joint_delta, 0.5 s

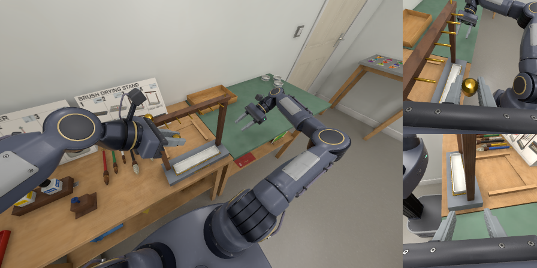R joints 78 53 74 66 -17 99 -104, 421 -431 994, 4 80 -60, 100 -1 5, 50. L joints -93 -3 -48 110 19 45 137, 299 -73 1199, 14 -77 -62, -97 -22 6, 25. Torso joints 492. Base. Camera 43 -33 1503, 60 -27 -75, -41 -91 0

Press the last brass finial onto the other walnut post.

R500500500501500500500500 L610737548274730583366475 B500500500
